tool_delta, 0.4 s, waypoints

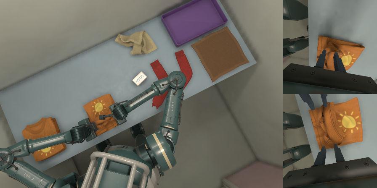R -138 1173 35, -22 98 -5, -45 -6 89, 26. L -257 1176 -29, 16 98 13, -45 -5 89, 26. Base. Camera 2061, 0 99 13, 100 0 0

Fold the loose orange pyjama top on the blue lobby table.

R505513473513500503500 L494513473513500497500 B500500500
